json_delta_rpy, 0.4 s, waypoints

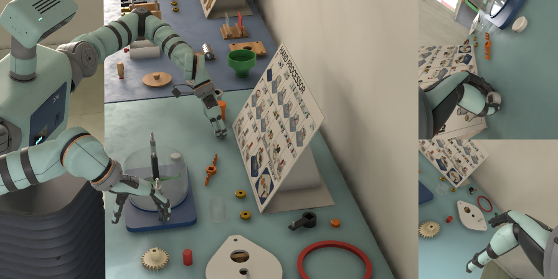R 541 -348 231, 0 0 -100, 91 42 0, 81, tips 13 -10 103, 18 89 104, 3 89 105. L 492 314 15, 19 16 -97, -64 77 1, 22, tips 13 -21 105, 20 -56 105, 5 -55 106. Base. Camera 1019 -1280 1082, -28 79 -55, 95 31 -4

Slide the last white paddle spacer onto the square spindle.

{"right": {"position": {"x": 0.5, "y": 0.3, "z": -0.2}, "thumb": {"thumb_x": 0.0, "thumb_y": 0.1, "thumb_z": 0.0}}, "left": {"position": {"x": 0.6, "y": -0.8, "z": 47.9}, "rotation": {"roll": 0.4, "pitch": -0.2, "yaw": -0.5}, "grip": 0.08, "thumb": {"thumb_x": 0.0, "thumb_y": -9.2, "thumb_z": -2.1}, "index": {"index_x": -0.9, "index_y": 5.0, "index_z": -0.9}, "middle": {"middle_x": -0.4, "middle_y": 6.6, "middle_z": -2.1}}, "base": {"forward": 0.1, "left": 0.1, "turn_left": 0.0}}
